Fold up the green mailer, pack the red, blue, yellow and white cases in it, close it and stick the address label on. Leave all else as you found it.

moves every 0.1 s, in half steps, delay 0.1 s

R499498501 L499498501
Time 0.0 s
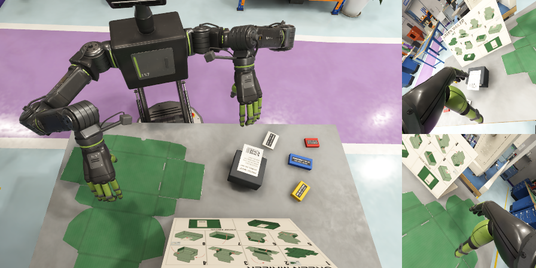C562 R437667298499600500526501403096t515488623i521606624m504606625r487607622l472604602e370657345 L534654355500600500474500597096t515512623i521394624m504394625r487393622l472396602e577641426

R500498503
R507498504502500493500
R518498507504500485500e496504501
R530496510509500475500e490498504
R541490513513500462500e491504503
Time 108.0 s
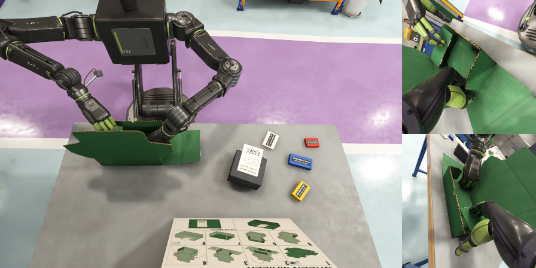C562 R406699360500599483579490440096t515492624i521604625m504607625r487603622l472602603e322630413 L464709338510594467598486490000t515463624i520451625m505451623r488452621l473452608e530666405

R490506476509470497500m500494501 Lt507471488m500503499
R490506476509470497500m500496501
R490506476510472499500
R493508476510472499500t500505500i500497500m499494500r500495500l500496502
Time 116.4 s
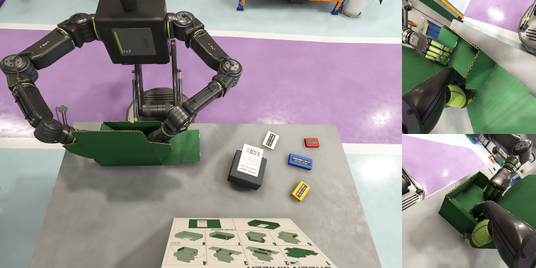C562 R405708343502600499598498519038t515527623i520581625m504579624r488574621l473577609e336654394 L464709338510594467598486489000t515463624i520450625m504450624r487452622l473452608e530666405

R486508505
Rt502518494i500482498m500491499
hold
hold
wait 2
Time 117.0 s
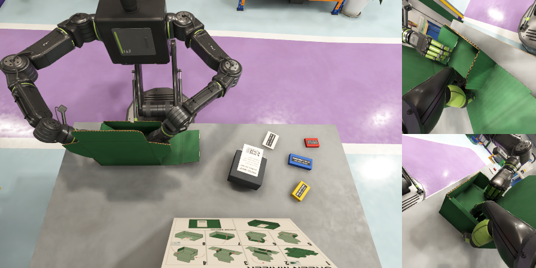C562 R404708343502600500598498520038t515528623i520582625m503580625r488575621l473577609e336654394 L463709338510594467598486489000t515462624i520450625m504450624r487451622l473452608e530666405

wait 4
R494506503 L504512501
R500502503t501517495i501481498m501490498 L504508501
R501502504 L504504501
R501502504e506494497 L504500501t508473488m500504498
Rt500520494i500484498m501493499e506492497 Li500516493r500502499
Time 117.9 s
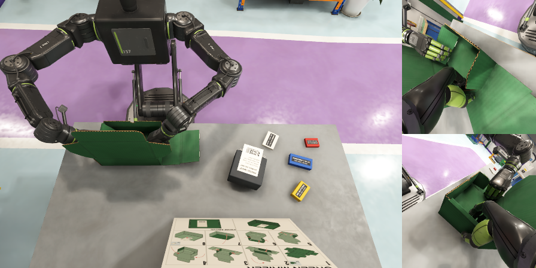C562 R405708343502600500598498519038t515526623i520580625m504578625r488573621l473577609e336654394 L464709338510594467598485489000t516462624i520449625m504450624r487451622l473452608e529666404

hold
hold
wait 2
L503498503t508474488i500517492m501504498
L503494503
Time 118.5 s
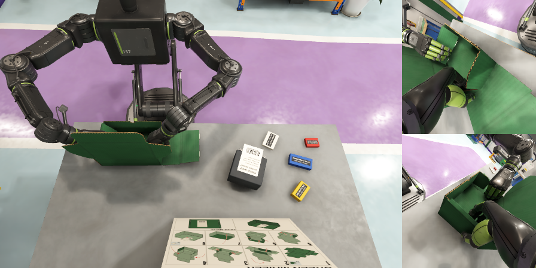C562 R405708343501600500598499519038t515526624i520580625m504578625r488573621l473577609e337653394 L464709338510594467598485489000t516462624i519449626m504450624r486451622l473452608e530666405

Li499515493
Li498512495
Rt501524492i501482497m500490498l500496500 Li496508497
Lt503473488i494505498
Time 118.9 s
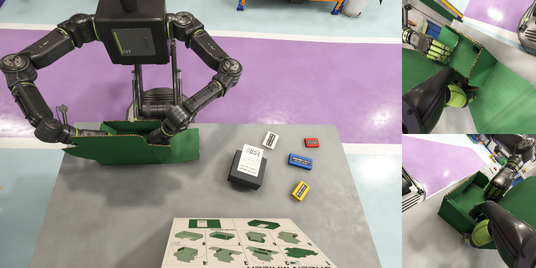C562 R405708343501600500598499520038t515526624i521579625m504577625r488573621l473576609e337653394 L464708338511594467598485489000t519462624i525449626m504449624r486451622l473452608e530666405

Lt503475488i496510495m500505497
Lt503476489i497515493
Lt503476489i497518492m500508496
Li496517493m500507497
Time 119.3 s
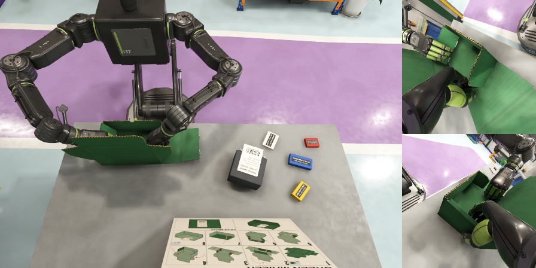C562 R405708343501600500598499519037t515526624i521579625m504577625r488573621l473573609e337653394 L464708338510594467598485489000t519460624i523447626m504449624r486450622l473452608e530666405

R500502503501500501500t500519495i500487499m500493499
R503500506501508499500t500506499i500496500m500498500r500499500 Lt503476490i499521491m501506498r501504499
R507498507501518496500t500499500i500501500m500501500r500501500l500501500 Lt503477490i502524489
R510498510502522493500t501499500i500502500m500502500r500502500l500502500 Lt502476489i500521490
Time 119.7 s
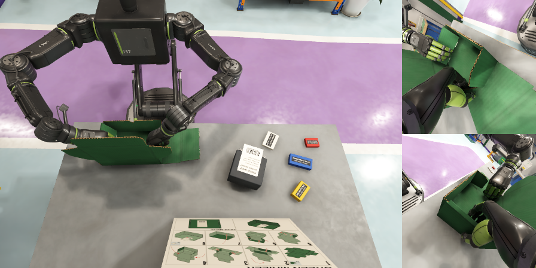C562 R406708344503600501599497513041t513523624i521579625m504578625r488573621l473573609e335653395 L464708338510594467598485489000t519461624i521449626m503450624r486452622l473452608e530666405

R510496510502520493500t502502500i500501500m500500499r500501500l500501500 L503502500t501474489i498516493
R507492507502512493500t501501500i500503500m500502500r500502500l500503500
R506490503t501499499i500503500m500504500r500503500l500504500 Lt500473488i496512495m501504498
R504488501500502497500t501500499i500499500m500504500r500503500 Li495509496
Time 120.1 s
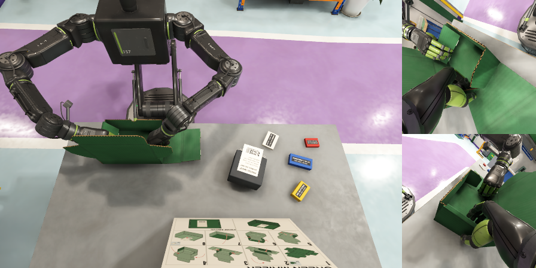C562 R407707345508600501600492503047t514519624i521582625m504581625r488577621l473577609e332653397 L464708338511594467598485489000t520462625i524449626m504450624r487452622l473452608e530665405

R504486501500500497500t501494499i500500499m500505500r500506500l500508500 Lt499474488i496513495
R504486501501500496500t501492500i500499500r500506500 Lt499476489i498519492m501506497
R504486501501500496500t501492500i499500500m500499500r500504500
R501486501500500497500t500496500i500499500r500501500
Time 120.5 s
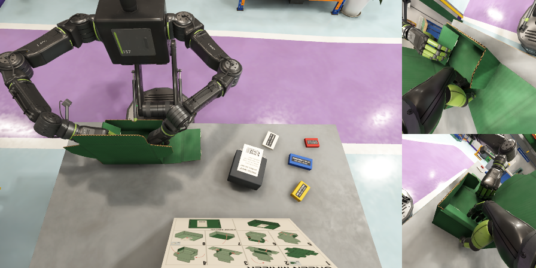C562 R408704345511599502599489503057t515512624i521583625m504585625r488584621l473584609e332653397 L464708338511594467598485489000t519460624i521448626m504450625r486452622l473452608e530666405

R500484503500500497500i500500501m500499500l500501500
R500484503499500496500 Lt499476489i499520491m500507496
R500484500499500496500t500500501e500494500
R500486500501500496500i500499500e500490503
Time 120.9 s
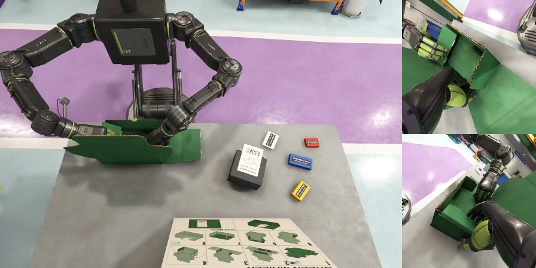C562 R408701345513599501599487503058t515510624i521584626m504584625r488584621l473585609e331653397 L464708338511594468598485489000t518461624i520448626m504450624r486452622l473452608e530666405

R501486501i500499499e501494501 Lt499476489m501506497
hold
Rt500505499i500501499m500499500r500497500l500497500
Rt500509499i500499500m500498500
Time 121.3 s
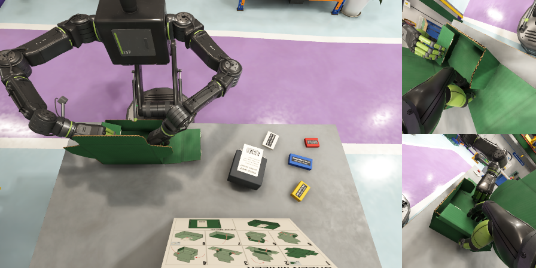C562 R409699345515599502599485503059t515510625i521583625m504584625r488583621l473585609e331652398 L464708338511594468598485489000t518461624i521448626m505450624r487452622l473452608e530666405

Ri500499500
R500498503t500507500i500497500m500496500r500497500l500497500 Lt498475490i499518492r501502498
Rm500496500r500496500
Rt500503500l500497500
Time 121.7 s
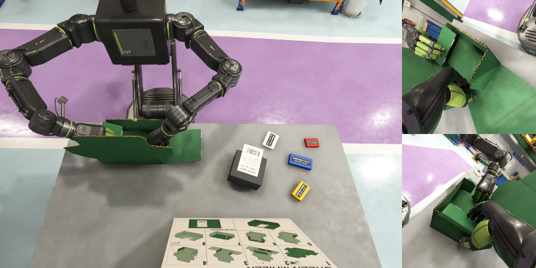C562 R408699345515599502599485503050t515516624i521581625m504581625r488579621l473580609e331652398 L464708338511594468598485489000t517461625i519448626m505450624r487453621l473452608e530666405

Rm500497500r500497500l500497500 Lt498475489i500520491
hold
R501500501t500501500m500499500r500499500l500499500
R506506503499502501500t500501500m500501500r500501500l500501500
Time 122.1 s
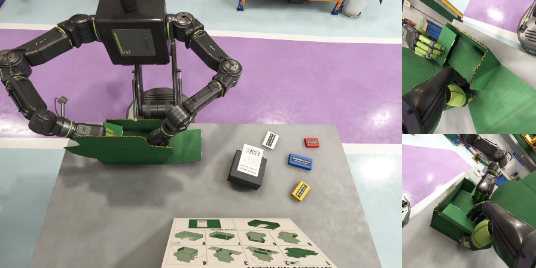C562 R408699345515599502599485503050t515516624i521581625m504580625r488576621l473578609e331652398 L464708338511594468598485489000t517461625i520448626m505450624r487453621l473452608e530666405

R510510507500504503500t500498500i500502500m500503500r500503500l500504500
R510512510500504503500t500498500r500504500l500504500
R508514509500502503500t500502500i500499500m500499500r500501500l500501500
R504514504499502504500t500501500m500500501r500502500l499501500
